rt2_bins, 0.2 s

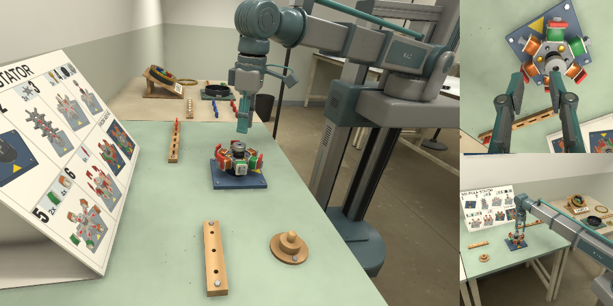R 319 -665 981, -1 0 -100, 89 -45 0, 31. Camera 885 -799 1204, -87 16 -47, 14 99 7

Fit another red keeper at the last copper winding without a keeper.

0 96 107 124 128 128 143 173
